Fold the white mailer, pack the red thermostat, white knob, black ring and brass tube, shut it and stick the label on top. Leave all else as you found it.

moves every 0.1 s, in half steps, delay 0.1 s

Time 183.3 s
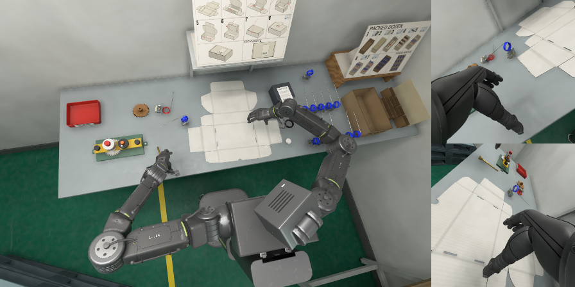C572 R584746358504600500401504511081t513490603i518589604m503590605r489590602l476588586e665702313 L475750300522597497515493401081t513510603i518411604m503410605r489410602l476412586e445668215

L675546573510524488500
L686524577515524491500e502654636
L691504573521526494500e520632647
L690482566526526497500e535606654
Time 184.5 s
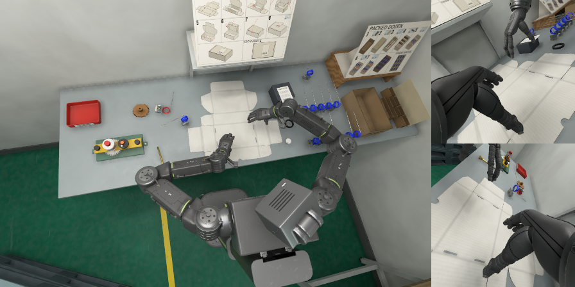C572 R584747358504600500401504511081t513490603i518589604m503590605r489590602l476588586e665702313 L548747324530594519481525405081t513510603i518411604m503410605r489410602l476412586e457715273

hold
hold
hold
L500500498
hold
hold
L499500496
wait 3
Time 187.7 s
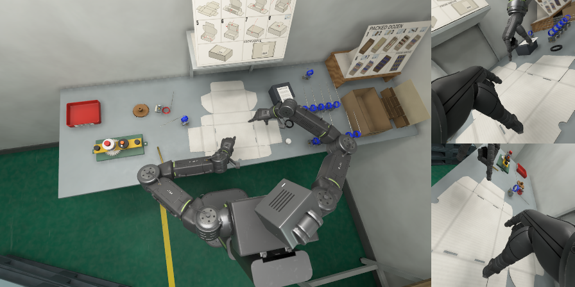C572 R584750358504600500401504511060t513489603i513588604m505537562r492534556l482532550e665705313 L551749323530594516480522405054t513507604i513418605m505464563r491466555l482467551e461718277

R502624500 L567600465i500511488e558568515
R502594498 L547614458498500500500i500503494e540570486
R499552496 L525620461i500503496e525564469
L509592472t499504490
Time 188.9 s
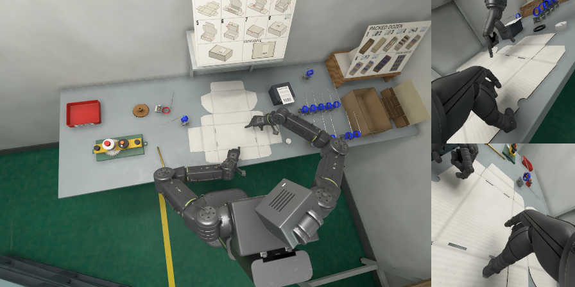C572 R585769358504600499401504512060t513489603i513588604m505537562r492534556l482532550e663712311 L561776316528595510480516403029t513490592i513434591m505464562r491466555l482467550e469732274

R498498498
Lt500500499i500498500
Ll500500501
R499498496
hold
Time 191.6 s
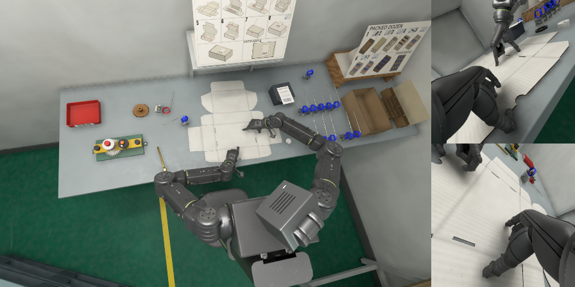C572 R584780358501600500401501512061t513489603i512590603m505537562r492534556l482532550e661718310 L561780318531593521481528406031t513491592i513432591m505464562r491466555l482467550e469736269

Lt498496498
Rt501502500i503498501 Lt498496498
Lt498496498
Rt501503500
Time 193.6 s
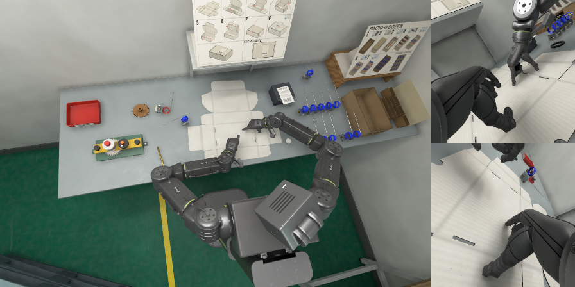C572 R584780358501600500401501513061t514490602i513590603m505537562r492534556l482532550e660718311 L559766332532591526481533408028t513488590i513432591m505464562r491466555l482467550e468728277

L490526563474500505500
Ri503490503 L489530561e520482531
L492534552e518494521
Rt497504500 L490536545
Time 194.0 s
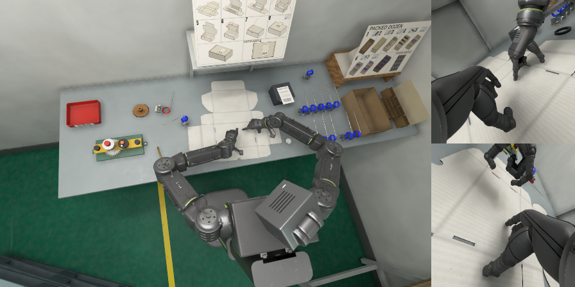C572 R584780358501600500401501513060t514490603i513590603m505537562r492534556l482532550e661718310 L557770344528595510480516403028t513488590i513432591m505464562r491466555l482467550e472722286

L493534530
Ri503489504 L496528519
L498518511
L499502504
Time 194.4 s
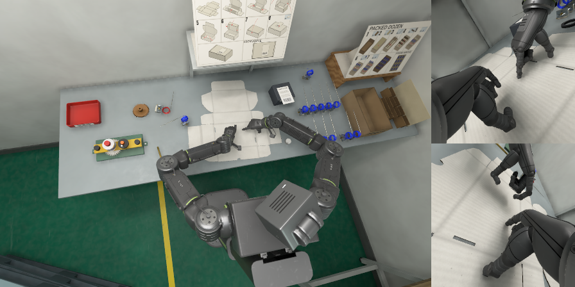C572 R584780358501600500401501513060t513490602i513590603m505537562r492534556l482532550e661718310 L556776349528595510480516403028t513488590i513432591m505464562r491466555l482467550e474723286

Ri503488504 L497464496502508502500
L494424489503518504500
L477400478505526503500e451424499
L459400465505528505500e434412484
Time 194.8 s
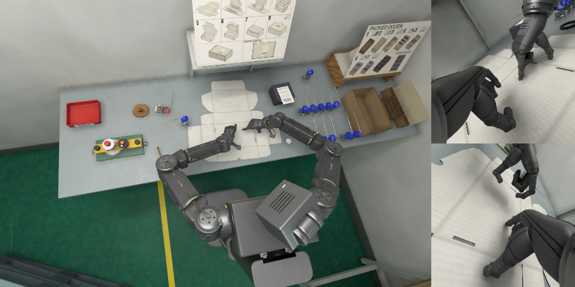C572 R584780358501600500401501513060t513490602i513589604m505537562r492534556l482532550e661718311 L556769348528596510475517405028t513488590i513432591m505464562r491466555l482467550e470717287

Rt497503501 L436420451505530505500
R503520495499498494500 L417446440505530505500
L404470433505530505500
Rt497504500 L397488430505530505500
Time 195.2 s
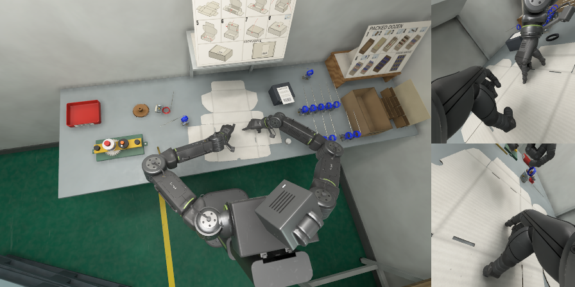C572 R584780358501600500401501513060t513490602i513589604m505537562r492534556l482532550e661718310 L545757340526596509459519411028t513488590i513432591m505464562r491466555l482467550e457705278

L397498428505530503500
L397502428505530503500
L397504428503530506500e448436400
Ri504489504 L401504431503528506500e460434410
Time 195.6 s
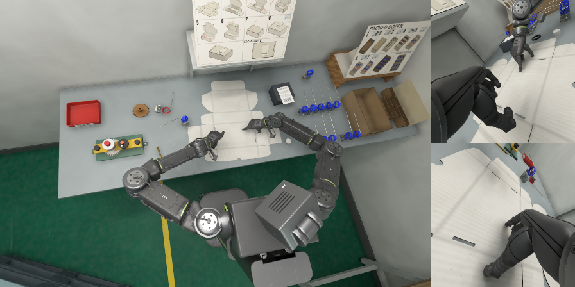C572 R584780358501600501401501513059t513491602i512589604m505537562r492534556l482532550e661718310 L528756329525597507444521420028t513488590i513432591m505464562r491466555l482467550e446696262

L430502452
L463500475502510500500
L486500492
hold
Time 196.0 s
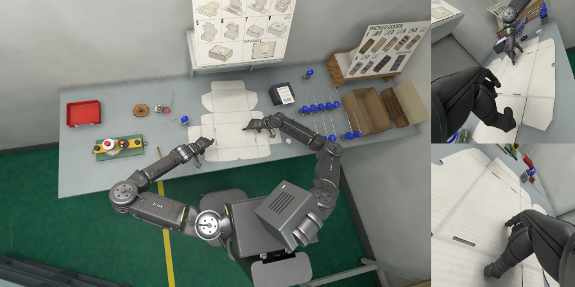C572 R584780358501600501401501513059t512491602i513589604m505537562r492534556l482532550e661718310 L517756321525597506435521427028t513488590i513432591m505464562r491466555l482467550e442690254

hold
hold
hold
Rt498503501
hold
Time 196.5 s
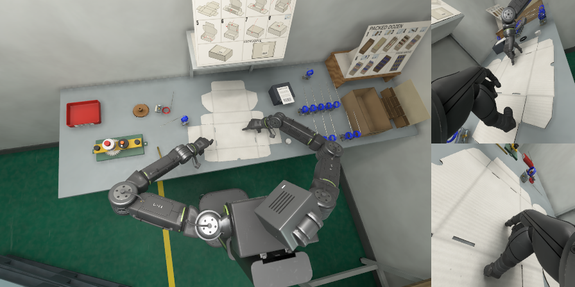C572 R584780358501600501401501513059t512491602i513589604m505537562r492534556l482532550e661718310 L516756321525597506435521427028t513488590i513432591m505464562r491466555l482467550e442690254

L502502502
Rt499503500
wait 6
Ri504488504
hold
hold
hold
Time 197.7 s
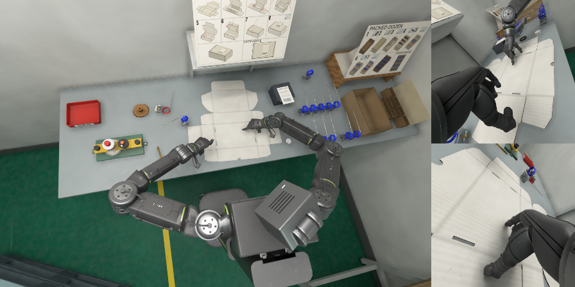C572 R584780358501600501401501512058t513491602i513588604m505537562r492534556l482532550e661718311 L517757321525597506435521427028t513488590i513432591m505464562r491466555l482467550e442690254

hold
Ri503488503
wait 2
Ri503490503
Rt500502501 L502500502
hold
Ri503491502
Ri503492502
Ri503492502
Ri503493502 L504500499
Ri503494501 L532508496498492500500e504524509
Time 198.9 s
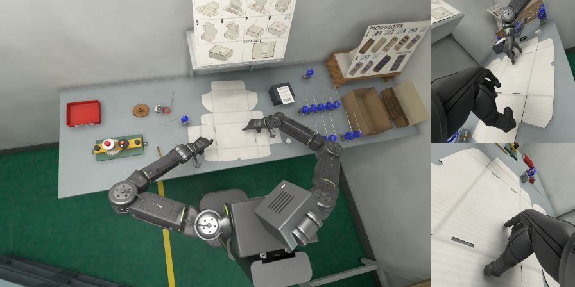C572 R583780358501600501401501512057t512492603i513587604m505537562r492534556l482532550e660718311 L516757321525597506435521427028t513488590i513432591m505464562r491466555l482467550e443690254

Rt500502500i503495501 L566518492496480499500e510554522
Rt501502500 L596526490493470495500e521584537
Ri503496501 L610526491495464493500e534598549
Ri503497501 L619526492494460491500e546604558
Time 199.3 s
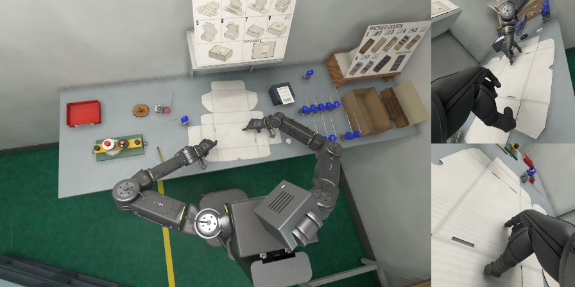C572 R584780358502600501401501512057t512492602i513588604m505537562r492534556l482532550e660718311 L527760319524597505443519420028t513488590i513432591m505464562r491466555l482467550e445701259

Ri503497501 L620526491494458491500
Ri503498500 L622526491494458491500
L622528489494460491500
Rt501501500i503499500 L606542490495464493500
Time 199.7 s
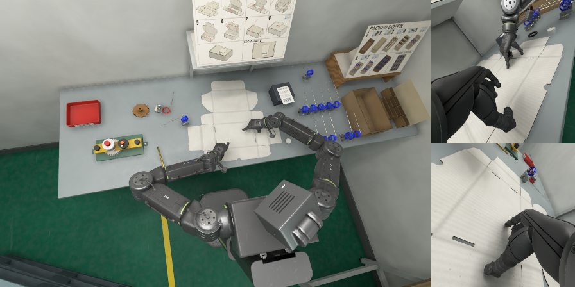C572 R584780358502600501401502512057t512493602i513588604m505537562r492534556l482532550e660717311 L546765318527596507463517409028t513488590i513432591m505464562r491466555l482467550e457719270

Ri503499500 L584566490497472494500e581592529
Rt502501500i503499500 L554566494497482496500
Ri503499500 L528546495
Ri503500500
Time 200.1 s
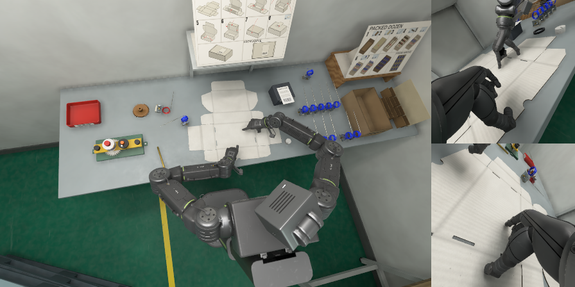C572 R584780358502600501401502512057t513493602i513589604m505537562r492534556l482532550e660717311 L559774316529595509478516404028t513488590i513432591m505464562r491466555l482467550e468731274

Ri503500500
Ri503500500
Ri503500500 L500500500
Ri503500500
Ri503501500
Ri503501499
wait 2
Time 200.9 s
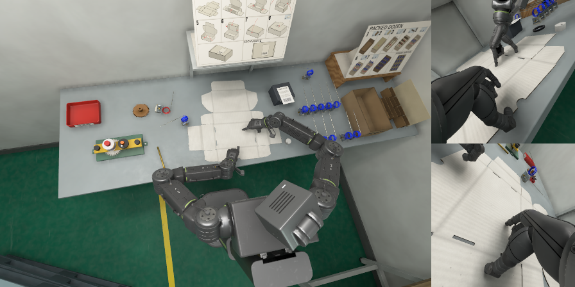C572 R584780358502600501401502512057t513493602i513590603m505537562r492534556l482532550e660717311 L560775316529595509479516404028t513488590i513432591m505464562r491466555l482467550e468732274

Ri502500499
hold
Rt502500500
hold
Ri502501499
Ri502501499
hold
Rt503500500
Rt503500501i502501499
Ri502501499
Ri502501499
hold
Ri502502499
Ri502502499 L500512500
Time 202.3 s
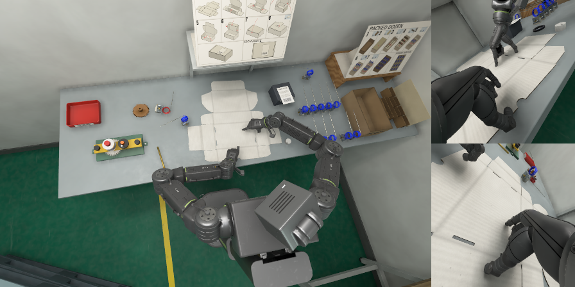C572 R584780358503600501401503512057t513494603i513590603m505537562r492534556l482532550e660717311 L560775316529595509479516404028t513488590i513432591m505464562r491466555l482467550e468732274

R501520496497502496500i502502499 L500524500
Ri502502499 L500536500
R499520496498504498500i502502499 L500540500
L500532502
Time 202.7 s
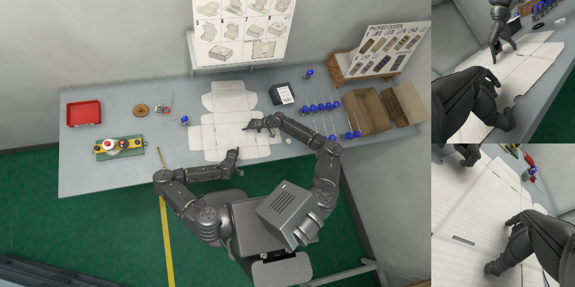C572 R584780358503600500401503513057t513494603i513590603m505537562r492534556l482532550e660717311 L560779316529595509478516404028t513488590i513432591m505464562r491466555l482467550e469733273

hold
Ri501503498
Rt504500500
Ri500503498
Lt501501500
Ri500504498
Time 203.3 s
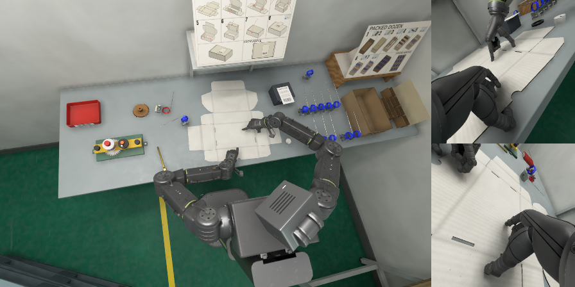C572 R584780358502600500401502513058t512493603i513590603m505537562r492534556l482532550e660718311 L560782316529595509478515404028t513488590i513432591m505464562r491466555l482467550e469734272

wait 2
L498504513
Ri500504497 L496504523t500502501
L496504523
Ri500505497 L497502515502500500500
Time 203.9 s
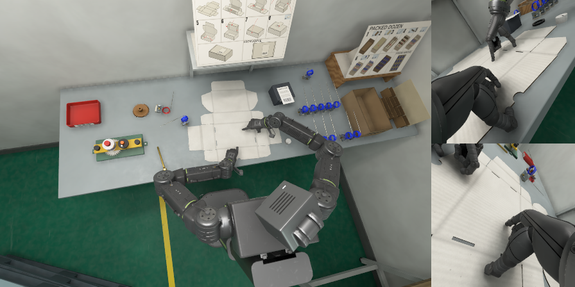C572 R584780358502600500401502513058t512493603i513590603m505537562r492534556l482532550e660718311 L560782318529595509478515404030t515490591i513432591m505464562r491466555l482467550e469734273

L500498508506500499500t497500500
L499494504510500498500
L498488502522500496500t496498499
L498484500529500494500t496497499e492512471
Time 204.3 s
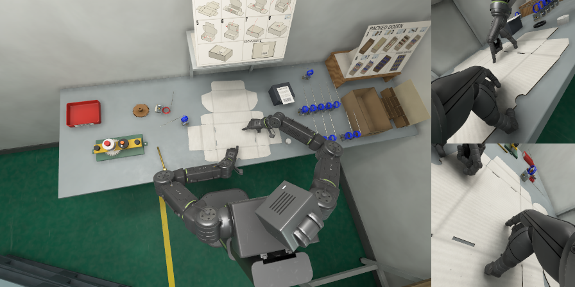C572 R584780358503600500401503513058t512493603i513591603m505537562r492534556l482532550e660718311 L560781319530595513479520404031t514492591i513432591m505464562r491466555l482467550e469735271

L498486500526500495500t497496499
hold
Lt498496498
Ri502504498 Lt498496498
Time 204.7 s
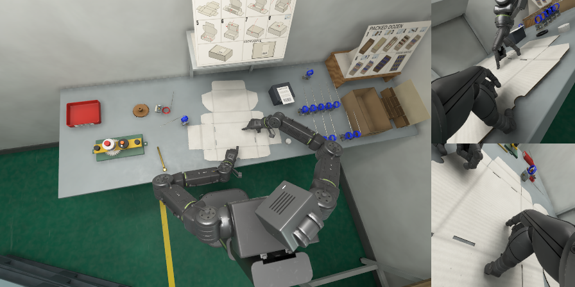C572 R584780358503600500401503514058t512493603i512591603m505537562r492534556l482532550e660717311 L560780319532592523479531407030t512491591i513432591m505464562r491466555l482467550e468736268

Ri502504498
Ri502504498 Lt499496498
Ri502504498
Ri502504498
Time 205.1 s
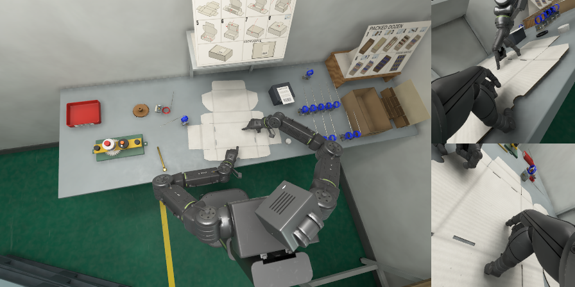C572 R584780358503600500401503514058t512493603i512591603m505537562r492534556l482532550e660717311 L560780319532592523479531407029t512489591i513432591m505464562r491466555l482467550e468736268

Ri502504498
Ri502504498 L499494506508500499500t500497498
L499488504518500497500
L499482504528500495500
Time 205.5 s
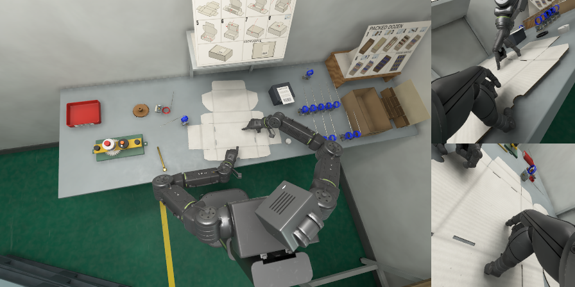C572 R584780358503600500401503514058t512493603i512591603m505537562r492534556l482532550e660717311 L560779319533591527479534408028t512489591i513432591m505464562r491466555l482467550e468736267

L499478504533500494500t500497498
L499476504533500492500
Ri503504498 L500472508527500493500
L498468513519500494500
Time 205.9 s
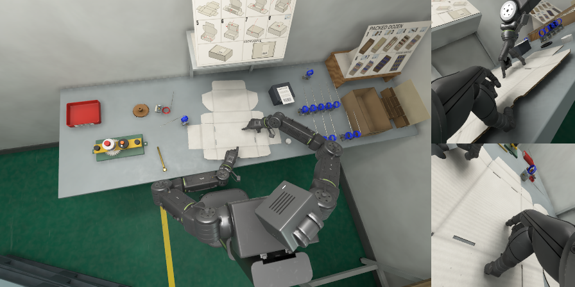C572 R584780358503600500401503514058t513493603i512591603m505537562r492534556l482532550e660717311 L559775319536584541481550416028t513488590i513432591m505464562r491466555l482467550e467739261

L497464519512500498500e494490509
L497458529504500499500
L495454540498500500500
L496458554486500503500t500499499
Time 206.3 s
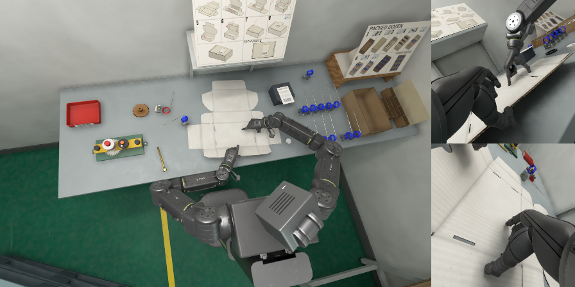C572 R584780358503600500401503514058t513493603i512591603m505537562r492534556l482532550e660717311 L559769322537582544481553417027t513488590i513432591m505464562r491466555l482467550e466737263

Ri503503498 L496468564471500506500
L495482570461500509500t499499499
L495498570455500511500
L495510570455500511500t498500499e517440578
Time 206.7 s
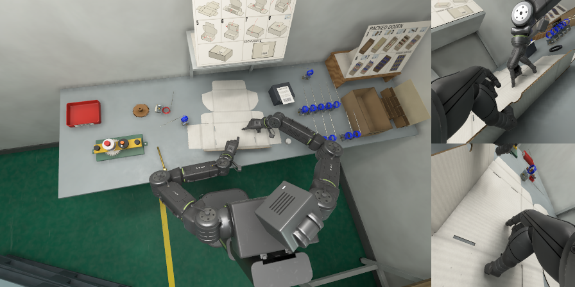C572 R584780358503600500401503514058t513493603i513591603m505537562r492534556l482532550e660717311 L558766332533590528480536409027t514488590i513432591m505464562r491466555l482467550e467729275

Ri503503498 L493516569459500510500t498500499e522444571
L491522569469500508500t497500499e523456559
L491528569480500504500t497500499e522474541
L490534563
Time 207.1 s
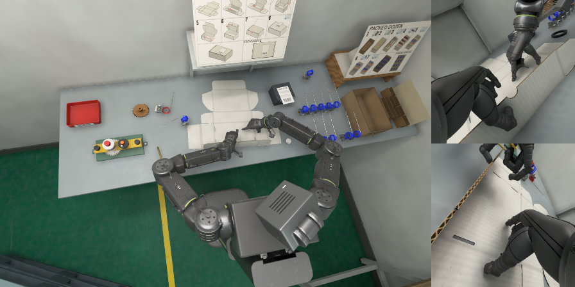C572 R584780358503600500401503514058t513494603i513591603m505537562r492534556l482532550e660717311 L557769340529595512478518404027t514488590i513432591m505464562r491466555l482467550e469723283

L492538554t497501499
L491538540
L493534528
L494530520
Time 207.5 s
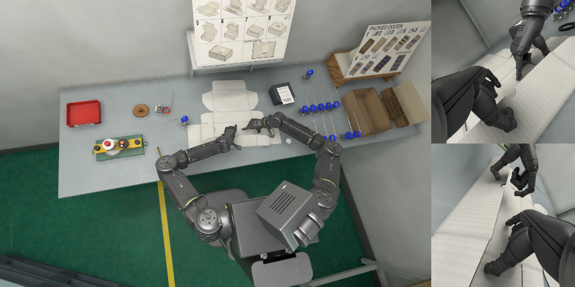C572 R584780358503600500401503514058t513494603i512591603m505537562r492534556l482532550e660717311 L556773348529595509478515404029t515490591i513432591m505464562r491466555l482467550e473722287

L497530517t495499499
Ri504502499 L496506513502504502500t494499499
Ri505502499 L497464505505514503500t493499499
Ri505502499 L485428495507522505500e464442503
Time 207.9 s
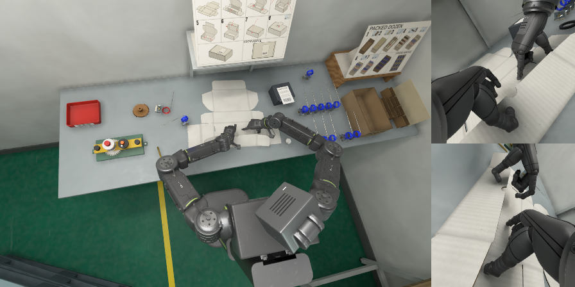C572 R584780358503600500401503514058t514493603i512591603m505537562r492534556l482532550e660717311 L556773349529596508476515404030t515490591i513432591m505464562r491466555l482467550e473721287

L466404480509528504500t494498499e443420490
L446408461509530504500t497498499e427416469
Rt500501500i503502499 L424430445507530505500t500499500e419422446
Ri502502499 L408456436507530505500t503501500e415430427
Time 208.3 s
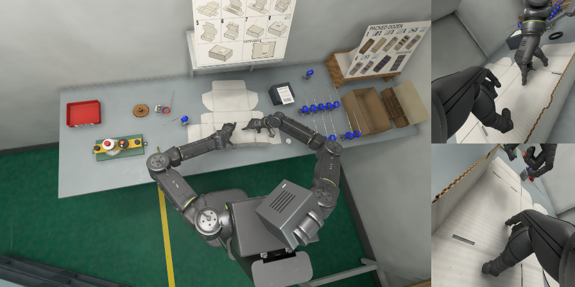C572 R584780358503600500401503514059t516493603i514591603m505537562r492534556l482532550e660717311 L548759344527596508461519410027t509488590i513432591m505464562r491466555l482467550e462708284

Rt499501500 L399480432505530505500t504501500
Ri502501499 L397492430505530503500t503501500
L395498430505530503500
L395502430505530505500
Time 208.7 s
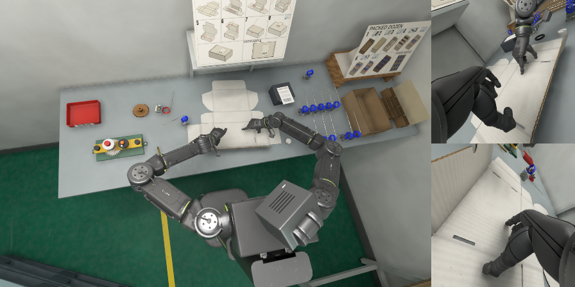C572 R584780358503600500401502514059t515492602i513591603m505537562r492534556l482532550e660718311 L531756333526596507446520418028t513489590i513432591m505464562r491466555l482467550e449698269

L393504431505530505500
Rt499501500 L412502444505524503500
L447500465
L477498484
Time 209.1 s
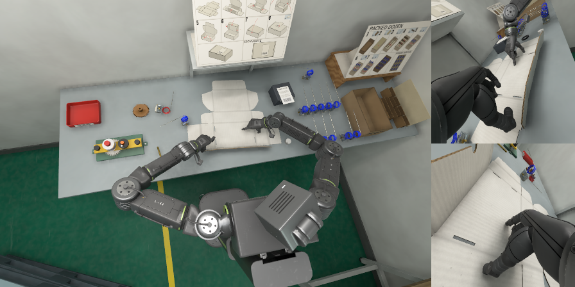C572 R584780358502600500401502514059t515492602i513591603m505537562r492534556l482532550e660718311 L517757324524597506435521427028t513489590i513432591m505464562r491466555l482467550e444691258

Ri503502499
hold
hold
Rt499501500
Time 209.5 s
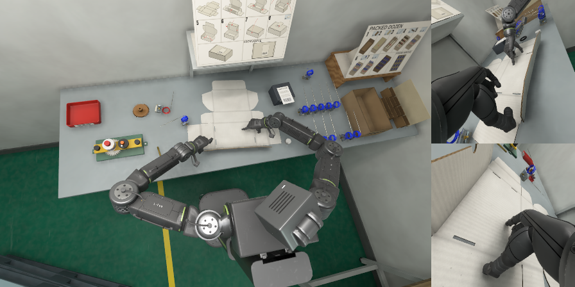C572 R584780358502600500401502514059t515492602i513591603m505537562r492534556l482532550e660718311 L516757323525597506434521428028t513489590i513432591m505464562r491466555l482467550e443690255

Rt498502500
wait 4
Ri503501499
Rt497502501i503501499
Ri503501499
hold
R504520497499498496500
Rt497502500i503502499
Ri503502499
Ri503502499
hold
Rt496502500
hold
L500502502t500499500i500501500
L497526507500502500500t500498500i500503500l501500499
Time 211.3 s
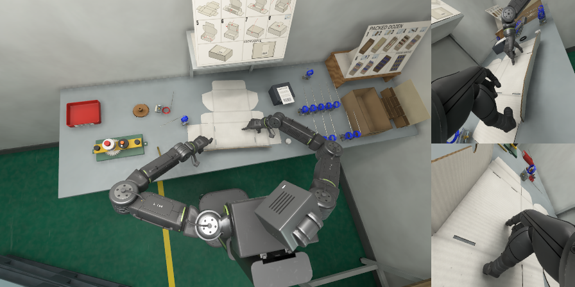C572 R584780358503600500401503514059t515492602i513591603m505537562r492534556l482532550e660718311 L516757323525597506434521428028t513488590i513432591m505464562r491466555l482467550e443690255

Rt495502500i503501499 L492556514500504500500t500499500i500501500
Ri503501499 L493582516e513522538
L494592511500504500500
L497572507t500501500
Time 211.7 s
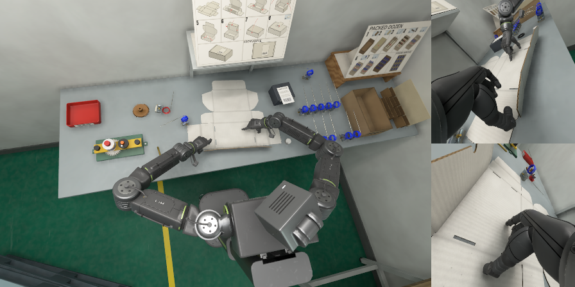C572 R584780358503600500401503514059t515492602i513591603m505537562r492534556l482532550e660718311 L515765325525597506433521429026t513487590i513434591m505464562r491466555l482467550e444693258

L498542502
L515516505e508506519
Rt494502500 L538504509e511508526
L540494529
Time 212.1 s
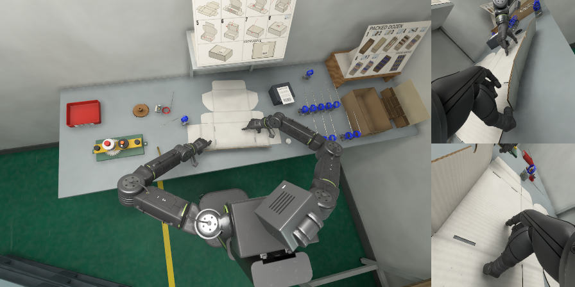C572 R584780358503600500401503515059t514492602i513591603m505537562r492534556l482532550e660717311 L517773325525597505432521430027t513488590i513433591m505464562r491466555l482467550e446696263

Ri503501499 L530486551t501500500e518506539
L528480570e523504548
L531478576t501499500
L544482573
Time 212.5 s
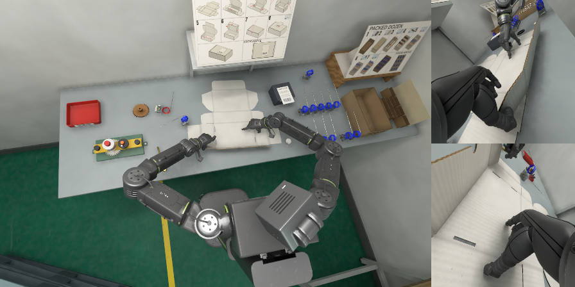C572 R584780358503600500401503514059t513492602i513591603m505537562r492534556l482532550e660717311 L522770335525597505432521430027t514489591i513433591m505464562r491466555l482467550e450697270

L557490566
L573498551
Ri504501499 L582506537t500499500
L585512516
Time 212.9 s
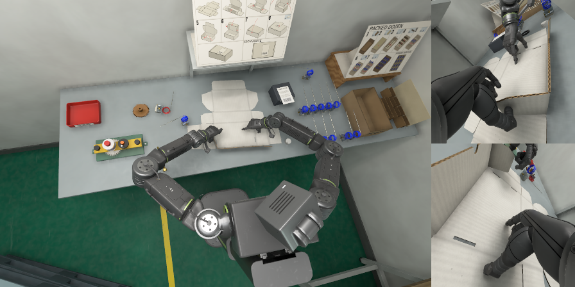C572 R584780358503600500401503515059t513492602i513591603m505537562r492534556l482532550e660717311 L533769343525597505432521430027t513488591i513433591m505464562r491466555l482467550e457699281

L583516498
L571518478t500499500
L561518466
Ri503501499 L542516465
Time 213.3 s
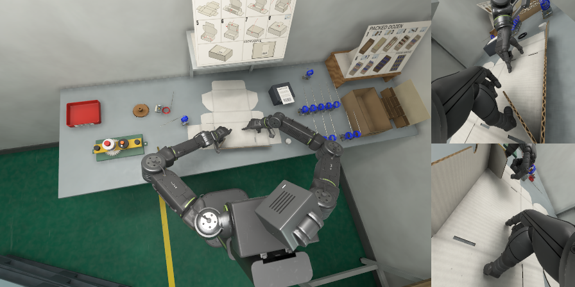C572 R584780358503600500401502515059t514492602i513591603m505537562r492534556l482532550e660717311 L544772342525597505432521430026t513487590i513433591m505464562r491466555l482467550e461705284

Ri503501499 L527510472
Ri503501499 L513480485t500501500
Ri503501499 L507442493
Ri503501499 L502404498
